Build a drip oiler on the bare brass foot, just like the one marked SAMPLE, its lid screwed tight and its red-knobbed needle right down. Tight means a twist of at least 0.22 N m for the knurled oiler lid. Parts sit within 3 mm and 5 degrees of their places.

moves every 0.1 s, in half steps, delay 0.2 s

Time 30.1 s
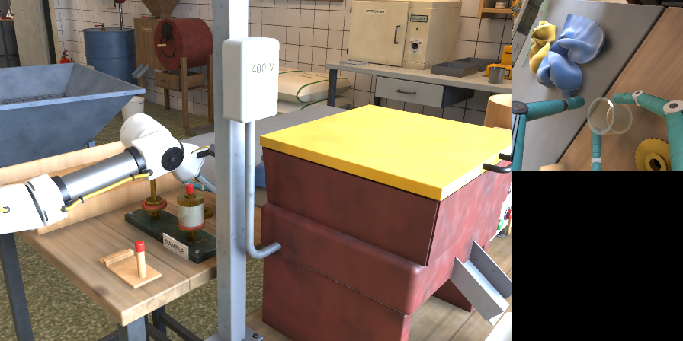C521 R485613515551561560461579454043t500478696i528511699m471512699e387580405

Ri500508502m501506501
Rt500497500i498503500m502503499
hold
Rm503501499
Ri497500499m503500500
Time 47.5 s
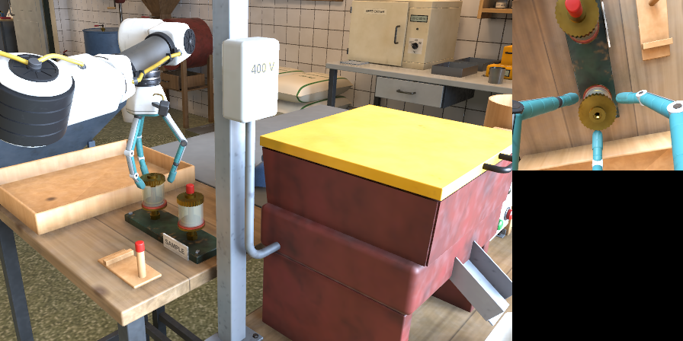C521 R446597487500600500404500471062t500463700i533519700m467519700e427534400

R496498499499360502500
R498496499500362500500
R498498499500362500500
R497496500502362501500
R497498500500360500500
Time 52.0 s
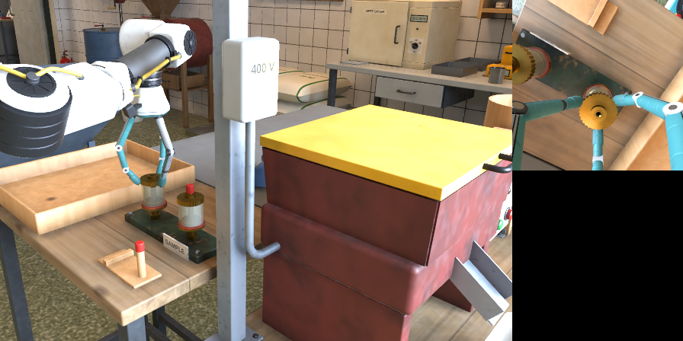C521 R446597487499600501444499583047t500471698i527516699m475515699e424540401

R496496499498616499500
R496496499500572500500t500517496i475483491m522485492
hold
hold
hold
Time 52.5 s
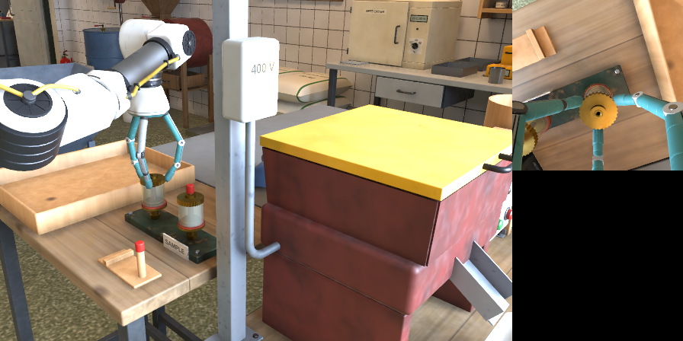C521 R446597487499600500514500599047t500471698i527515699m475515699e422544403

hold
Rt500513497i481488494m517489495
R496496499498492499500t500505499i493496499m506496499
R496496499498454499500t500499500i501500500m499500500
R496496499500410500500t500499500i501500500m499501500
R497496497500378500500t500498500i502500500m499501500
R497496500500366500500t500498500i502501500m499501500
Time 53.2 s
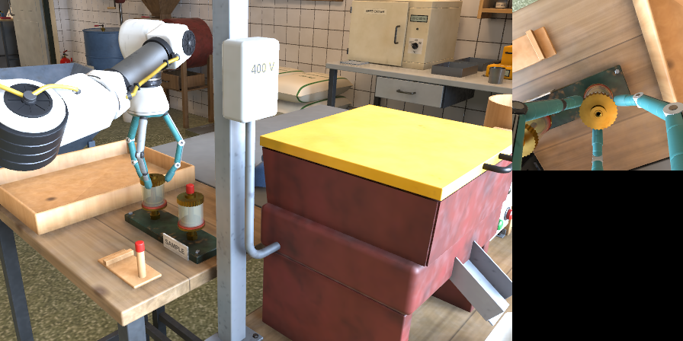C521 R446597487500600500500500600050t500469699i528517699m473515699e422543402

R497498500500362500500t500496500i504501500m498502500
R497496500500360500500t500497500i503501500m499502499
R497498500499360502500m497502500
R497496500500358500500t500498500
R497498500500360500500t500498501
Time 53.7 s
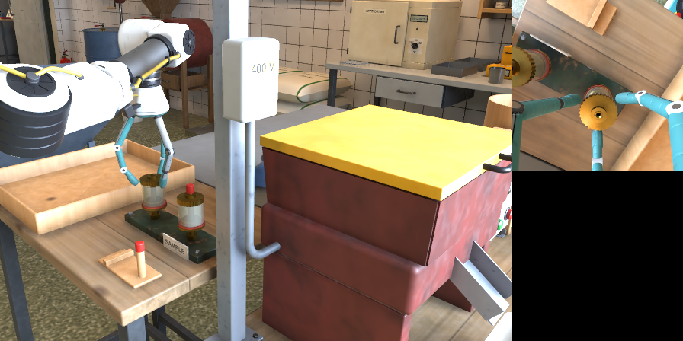C521 R446597487500600500416500555058t500465699i532518699m470517699e425537401

R498496499500360500500
R496498499499360502500e507486495
R497496500499358502500
R497498500499358502500
R497496500502360501500
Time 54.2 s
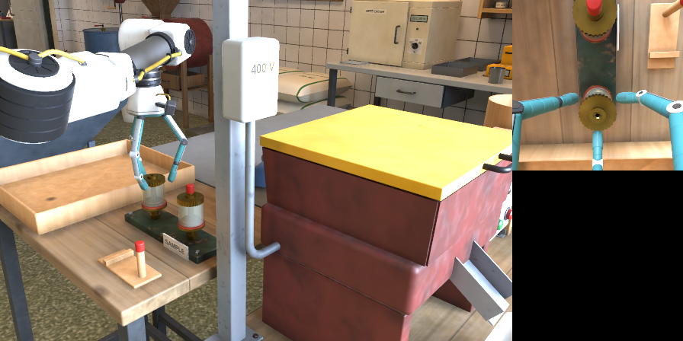C521 R446597487500600500410500456061t500463700i532518699m469518699e427533400

R498498499502360501500
R496496499502360501500
R497496500500360500500
R497498500500360500500
R497498500500360500500
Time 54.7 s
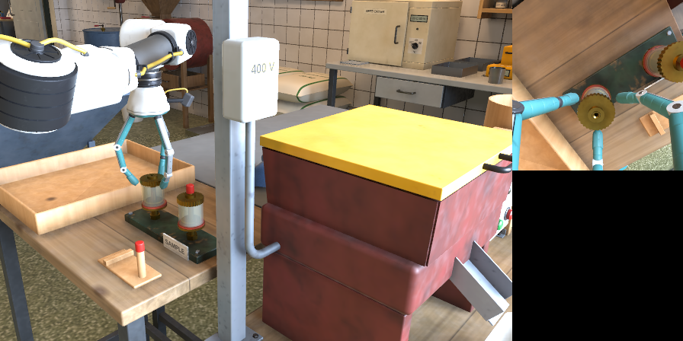C521 R446597487500600500492500400061t500463700i532518699m469518699e429529399

R497498497500358500500
R496496499502358501500
R497496500502358501500
R497496500500360500500
R497498500500360500500
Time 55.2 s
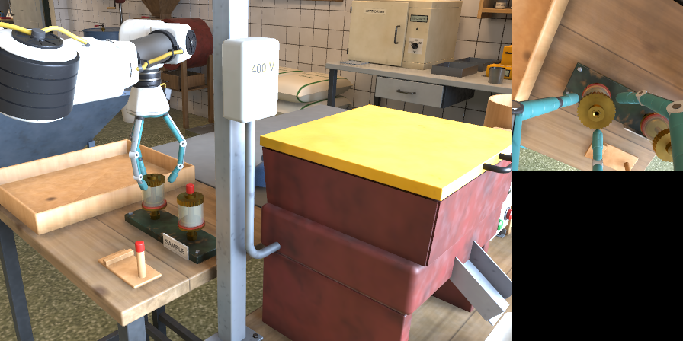C521 R446597487500600500582500443061t500463700i532518699m469518699e430526399

R497498500500360500500
R497498500500360500500
R496498499500360500500
R497496500500366500500t500503500i497499500m502499500
R497496500500404500500t500508500i493496500m507496500
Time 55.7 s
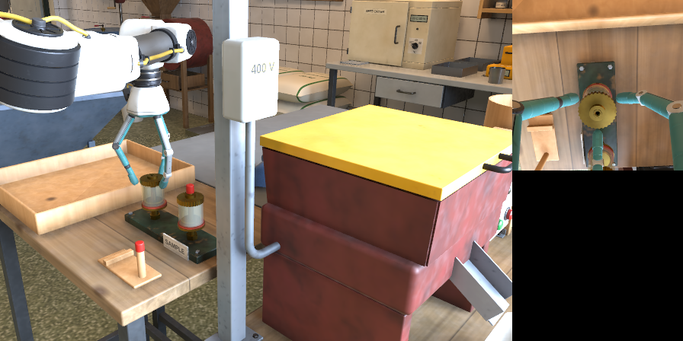C521 R446597487500600500591500541061t500463700i532518699m469518699e430523399

R497496500500456500500t500502500i497499500m503498500
R497498500500526500500t500508498i489494497m511494497
R498498499500584500500t500515496i480488494m519489495
R496498499500622500500t500520494i473485491m524485492
R496496499500636500500
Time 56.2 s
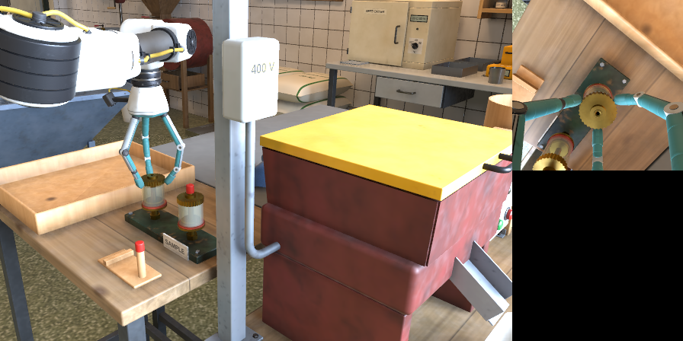C521 R446597487500600501569500573050t500469699i528516699m474515699e431522399

R497496500500640500500
R497496500500640500500
R497496500498642499500e493520502
R497496500498642499500
R497496500500642500500
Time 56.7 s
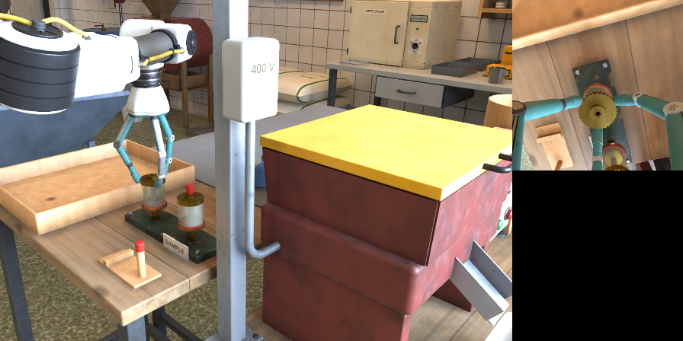C521 R446597487500600500598500482047t500469698i527515699m475514698e430525399

R498496499500640500500
R498496499501640498500
R498496499500640497500i476486492m524488492
R498496499498642499500
R500496500500642500500
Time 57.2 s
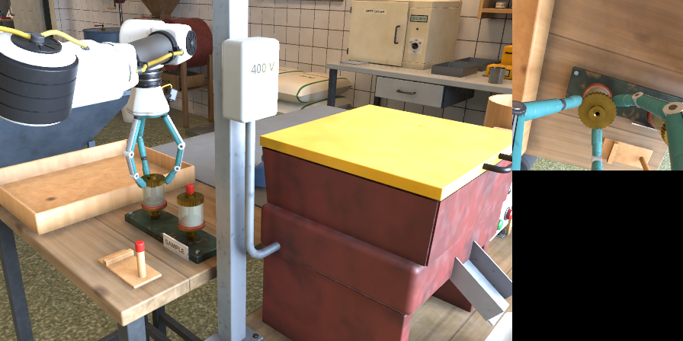C521 R446597487500600500535500406047t500469698i526515699m474513699e429529399

R500496500500642500500
R498496499500642497500
R498496499500642497500
R500496497498640499500
R500496497500640500500
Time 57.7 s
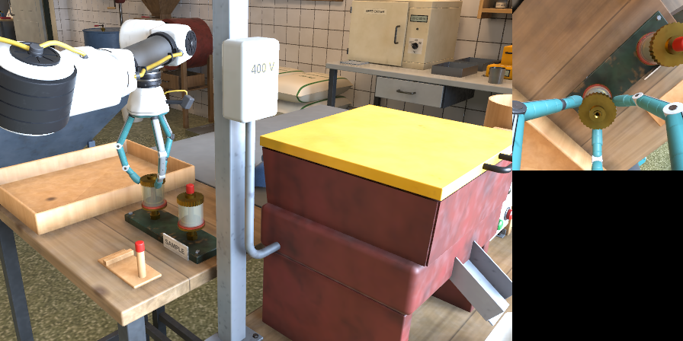C521 R446597487500600500437500423047t500470698i526516699m474514699e427532400

R500496497500642500500
R500496497498642499500
R497496497498642499500e489526507
R497496497498640499500
R497496497498640499500t500517496i477484492m525487492
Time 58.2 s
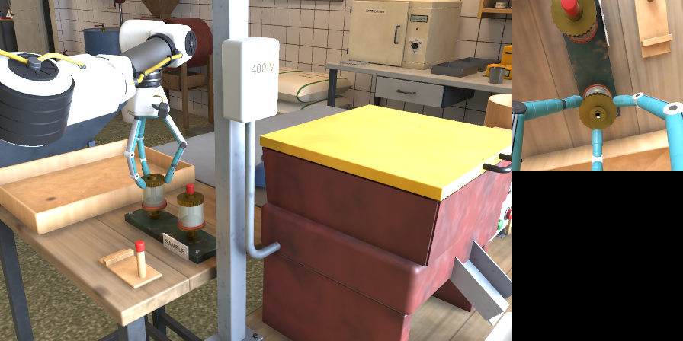C521 R446597487499600500401499515047t500470698i526516699m474515699e426536400

R497496497498640499500
R497496497498642499500
R497496497498642499500
R497496497498634499500
R497496497498594499500
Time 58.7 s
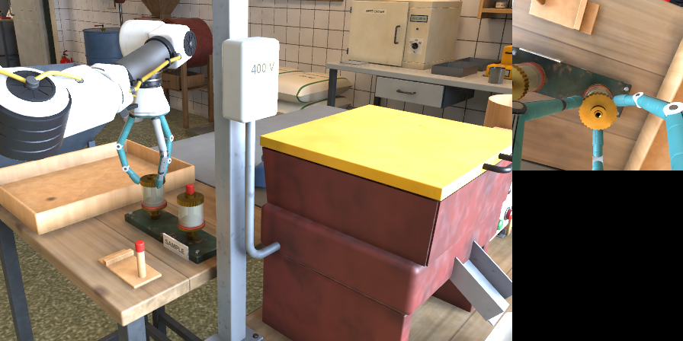C521 R446597487499600500463500593047t500470698i527516699m475515698e423541402

R496496499500550500500
Ri475485492m524485492
hold
hold
hold
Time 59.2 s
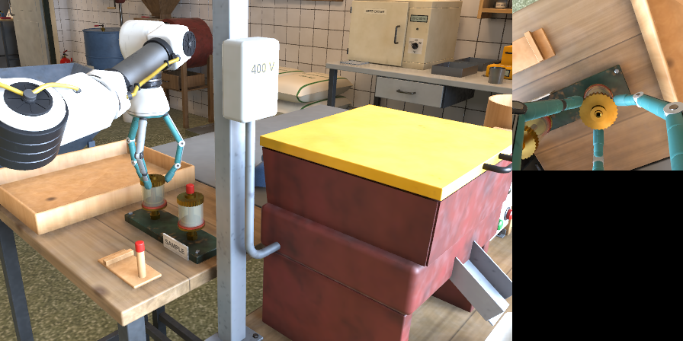C521 R446597487499600500514500599047t500471698i527516699m475516698e422544402

Rt500508499i487492497m512493497
R497496500498492499500t500501500i500500501m501500500
R497496500498454499500t500499500i501500500m499501500
R497496500500410500500t500499500i501500500m499501500
R497498500500378500500t500498500i502500500m499501500
R497498500500366500500t500497500i502501500m498501500
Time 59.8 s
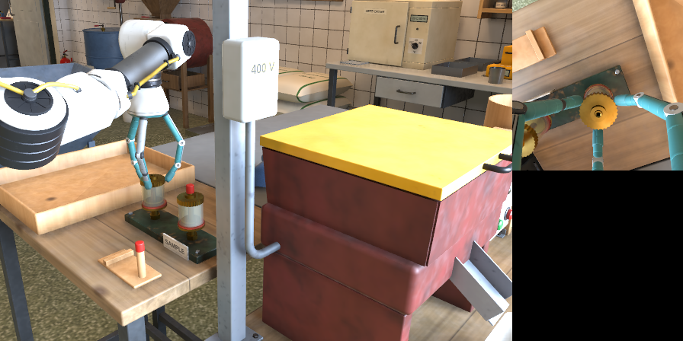C521 R446597487500600500500500600051t500469698i528517699m473516699e423542402

R496496499500362500500i503501500m498501500
R497498497500360500500t500498500m497502500e509482492
R497496500500360500500t500498501
R497498500500360500500t500498501
R497496500500360500500t500498501m498500501
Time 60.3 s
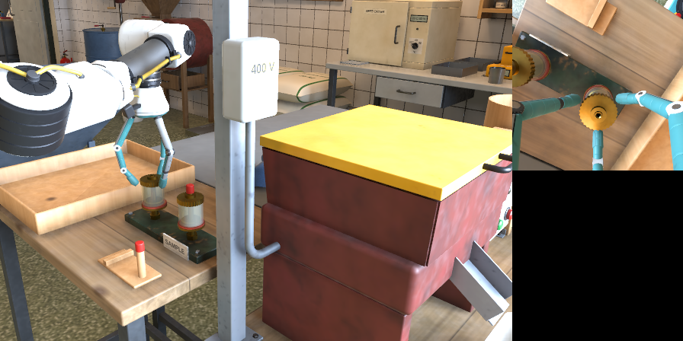C521 R446597487500600500416500555058t500466698i532518699m470518699e425537401

R498498499500358500500
R496498499499358502500t500499500
R497496500500358500500
R497496500500360500500
R497496500500360500500
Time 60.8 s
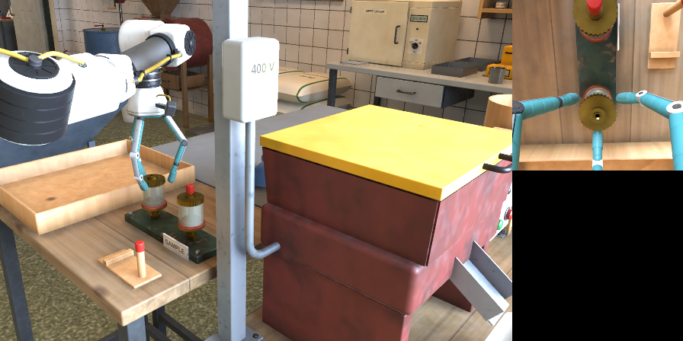C521 R446597487500600500410500456061t500463700i532518699m467519700e427533400

R496498499500360500500
R496498499500360500500
R497498500502360501500
R497498500499358502500
R498496499499358502500
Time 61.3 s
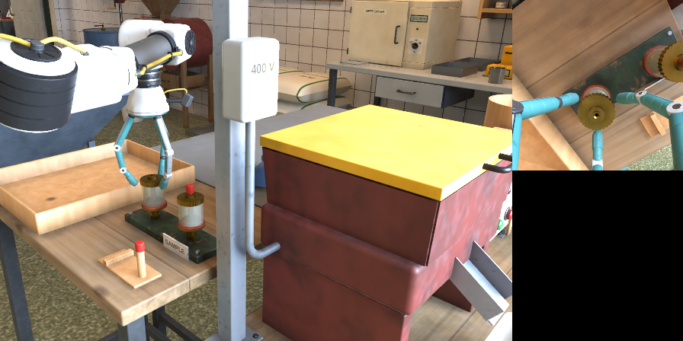C521 R446597487500600500492500400061t500463699i532518699m467519700e429529399

R497496500500358500500
R497498500500360500500
R497496500502360501500
R496498499500360500500
R497496500500360500500
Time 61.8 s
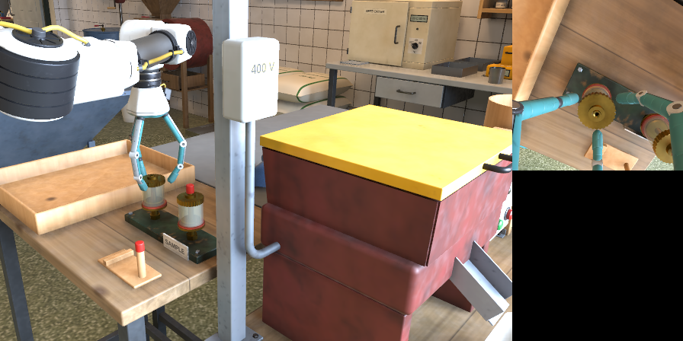C521 R446597487500600500582500443061t500463699i532518699m467519700e430525399

R497496500500358500500
R497496500499358502500
R497498497499360502500
R497498500500368500500t500503500i498499500m503499500
R497498500500404500500t500508500i493496500m508496500
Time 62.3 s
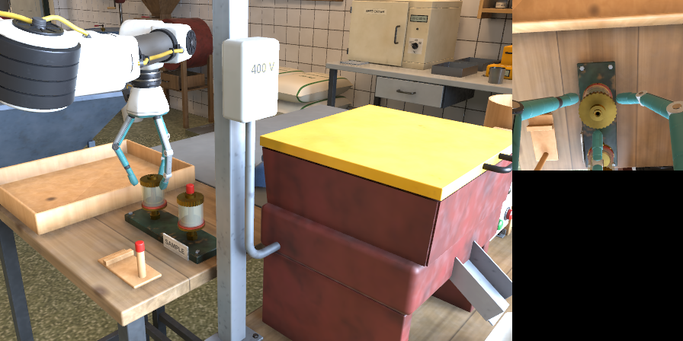C521 R446597487500600500591500542061t500463699i532518699m467519700e431523399

R497496500500456500500t500502500i497498500m503498500
R497498500500526500500t500508498i489493497m511493497
R497498497500584500500t500515496i480487494m518489494
R497498497500622500500t500520494i473485491m525486491
R496496499500636500500t500519495m523486492
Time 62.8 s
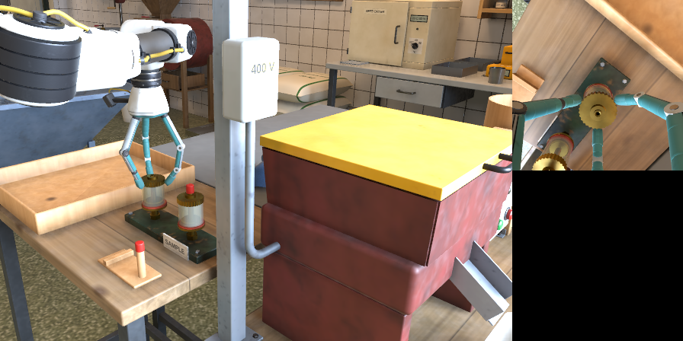C521 R446597487500600500568500573050t500468699i528516699m474515699e431522399

R497496500500640500500i473485491
R497496500500640500500e494520501
R497496500500640497500i475484492
R497496500500642497500
R497496500500642497500
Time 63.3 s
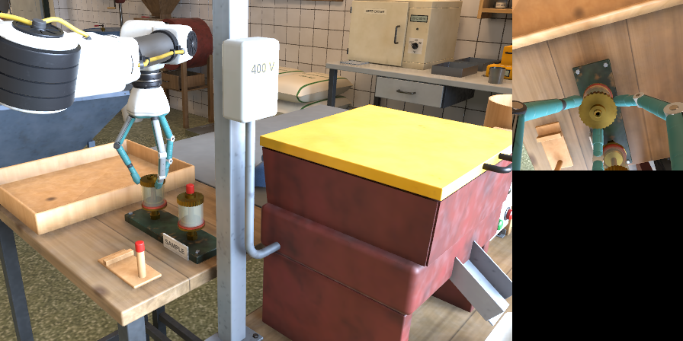C521 R446597487499600500598501483047t500469698i527516699m475514698e430525399

R499496502500642500500
R500496500500640500500
R500496500500640500500
R500496500500642497500
R500496500500642497500
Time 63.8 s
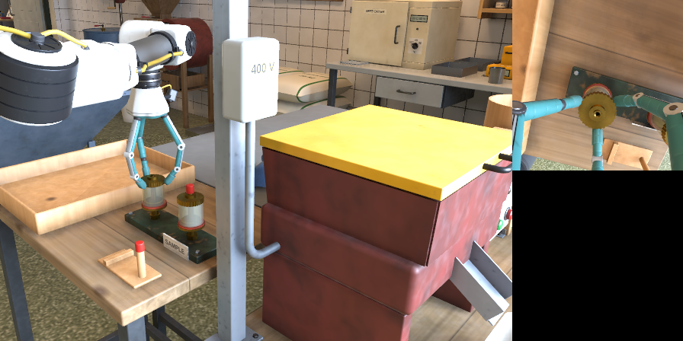C521 R446598487499600500535500406047t500469698i526516699m475514698e429528399

R500496500498642499500i477483492
R501496498500642500500
R501496498500642500500
R501496498500642497500
R500496497498640499500
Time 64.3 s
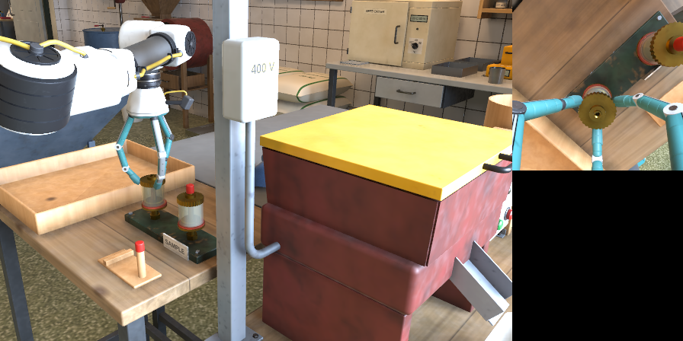C521 R446598487499600500437500422048t500469698i526517699m474514699e428532399

R500496497498640499500i478482492m524487492e489524504
R500496497498642499500
R500496497498642499500
R500496497498642499500
R498496496500642500500
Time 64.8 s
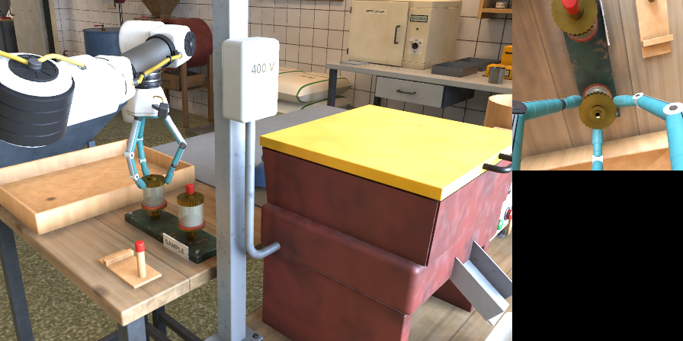C521 R446598487500600500401500515048t500470698i526516699m475515699e426536401

R498496496498642499500
R498496496498640499500
R498496496498640499500
R495496496500634500500
R495496496500596500500i476481492m522486493
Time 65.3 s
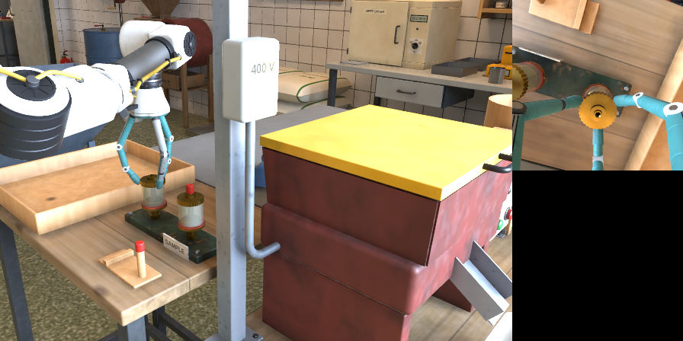C521 R446598487500600500462500593048t500470698i527516699m475515699e423541402

hold
R497496497498518499500
hold
hold
hold
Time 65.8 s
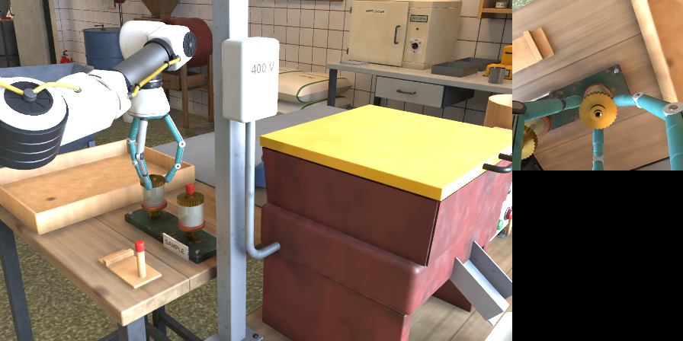C521 R446598487500600500514500599048t500470698i527516699m476515699e422543402

R494496498t500509498i487491496m511492497
R494496498500490500500t500501500i499500500m500500501
R494496498500452500500t500499500i501500500m499500500
R496496499500410500500t500498500i501500500m499501500
R497498500500378500500t500497500i502500500m500501499
R497498500500364500500t500497500i502501500m499501499
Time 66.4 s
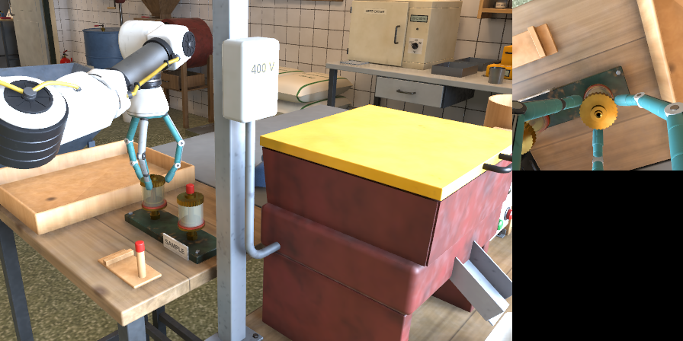C521 R446598487500600500492500600052t500468698i529517699m473516699e423542402

R497496500500360500500i503501500m499502499
R496496499500360500500i502501500m499501500
R497496500500360500500t500499500m497501500
R497498500500360500500
R498498499500360500500t500499501m498501501e507486495
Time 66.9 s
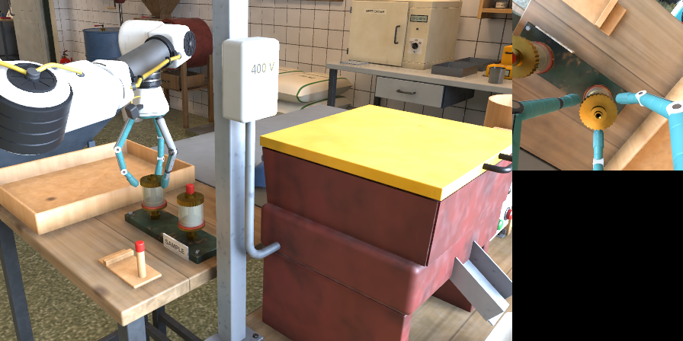C521 R446598487500600500411500545057t500465698i532518699m471518699e426536400

R496498499500360500500t500498501m499500501
R497498500500358500500i501500500m499500501
R497496500500358500500
R497496500500358500500
R498496499500360500500
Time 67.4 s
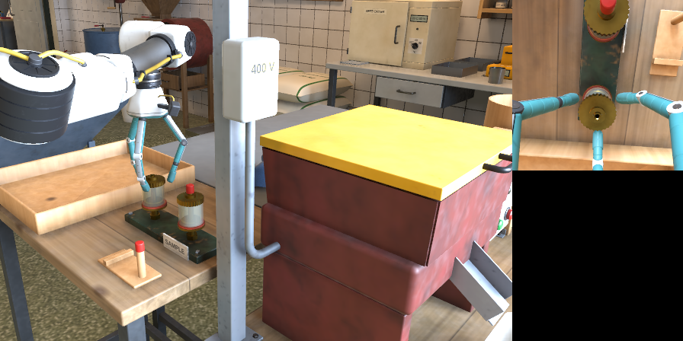C521 R446598487500600500416500446061t500463699i532518699m468519700e427533400

R497498497500360500500
R496498499500360500500
R497498500500360500500
R497498500500360500500
R497496500500358500500
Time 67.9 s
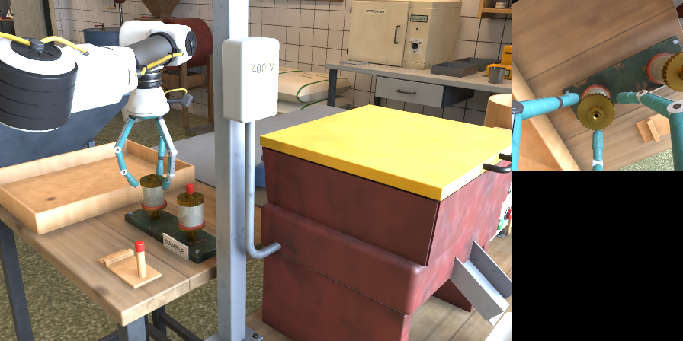C521 R446598487500600500503500400061t500463699i532518699m468519700e429529399

R497496500500358500500
R496496499499358502500
R497496500499360502500
R497498500500360500500
R497498500502360501500
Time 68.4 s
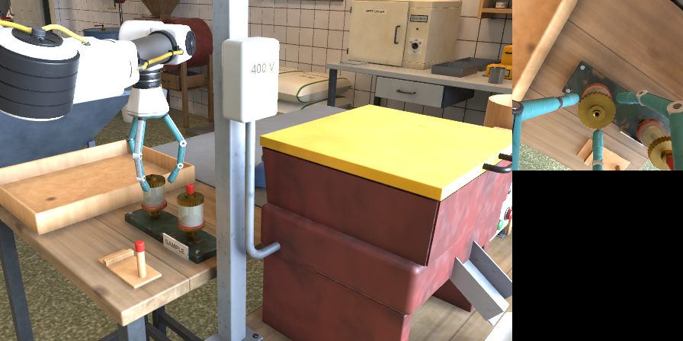C521 R446597487500600500588500452061t500463699i532518699m468519700e430525399

R497496500502360501500
R496496499499360502500
R497498500500358500500
R497498500500366500500t500502500i498499500m502498500
R497498500500404500500t500508500i493496500m507496500
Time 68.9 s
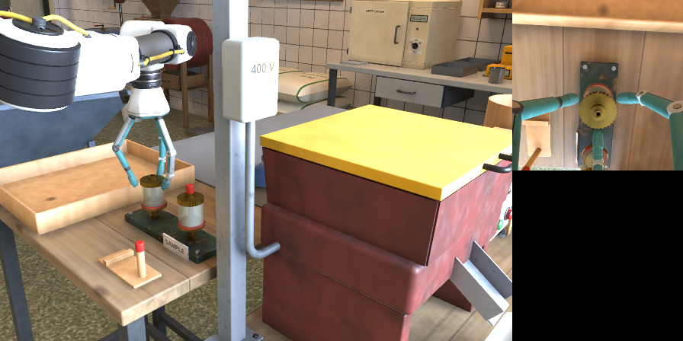C521 R446598487500600500586500551061t500463699i532518699m468519700e431523399

R496496499500456500500t500502500i497498500m503498500
R497498500500524500500t500511498i486492497m514492497
R498498499500580500500t500520494i474484491m525486491
R497498497500616500500t500527492i465480487m533481487
R496496499500630500500
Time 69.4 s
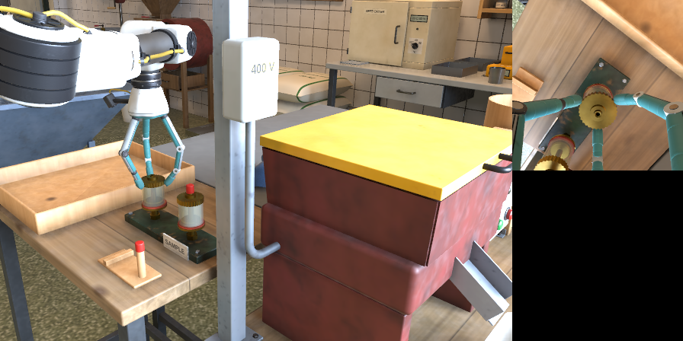C521 R446598487500600500573500568048t500469699i528516699m475515699e431522399

R497496500500632500500i465480487
R497496500498632499500
R499496502498634499500
R499496502498634499500
R499496502500634497500e494518501
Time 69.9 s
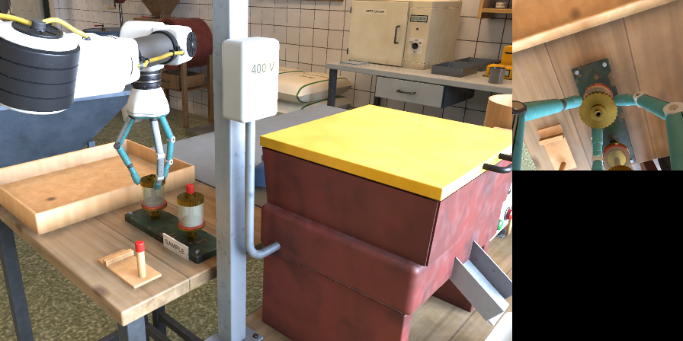C521 R446598487499600500598501479047t500470698i527516699m475514698e430525399

R500496500501634498500
R500496500501634498500
R500496500500634500500
R500496500498634499500i468479487m532485488
R501496498498636499500
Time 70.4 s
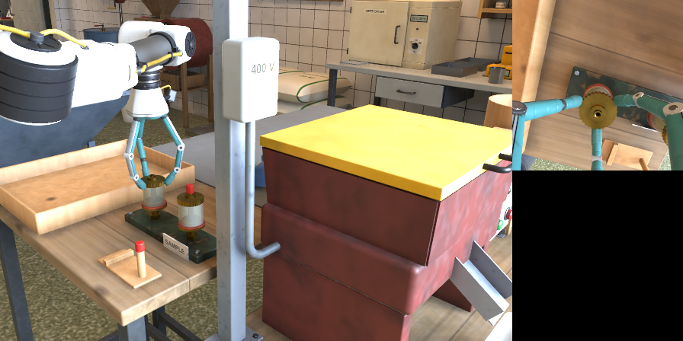C521 R446598487500600501537501407047t500470698i526516699m475513698e429528399

R501496498498636499500
R501496498500634500500
R503496497500634500500
R503496497498634499500
R501496496498634499500
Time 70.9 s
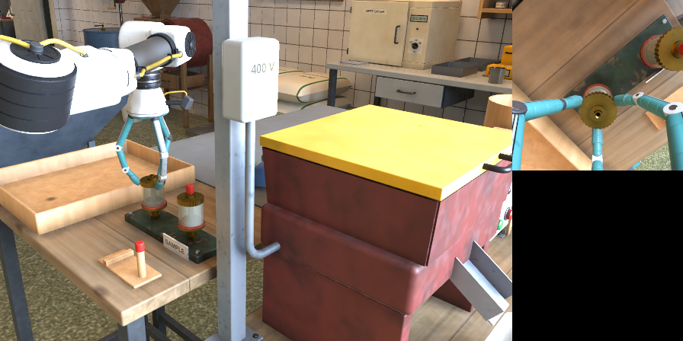C521 R446598487499600501443500418047t500470698i527516699m475514698e428531399

R501496496498634499500
R499496494498634499500e490524502
R499496494498636499500
R499496494498636499500
R498496496498628499500i464485487m529477488
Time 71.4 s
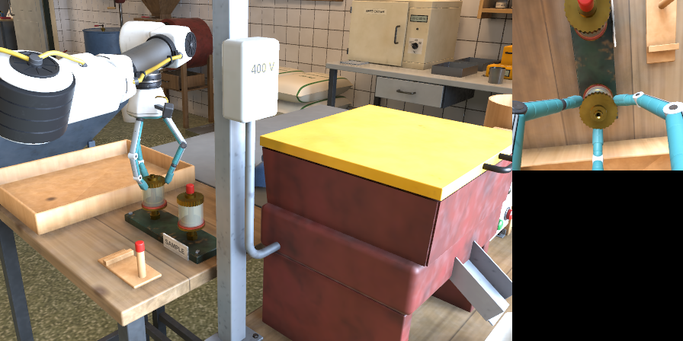C521 R446598487499600500400499502047t500471698i529512699m477518698e426535400

R498496496500590500500i463488487m527474488
R497496495500550500500t500523493i461490487m525471488
R497496497i460494487m523467488
Ri460497488m521464488
Ri459499488m520462488
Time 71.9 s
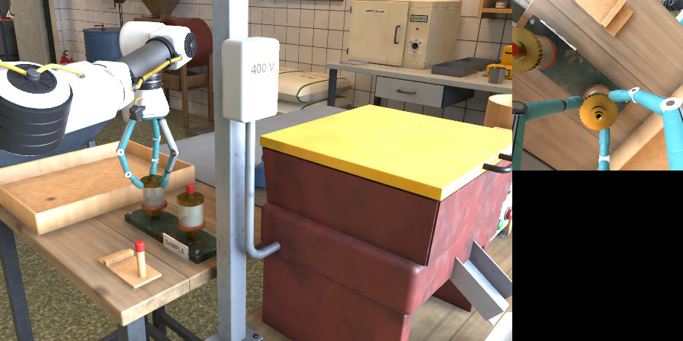C521 R446598487500600501418499557046t500472698i529507698m481523698e425538400

Ri458500487m520461487
Rt500512497i481495495m514483495
Rt500501500i501498500m502502500
Rt500499500i501499500m501503500
Rt500499500i501500500m500502500
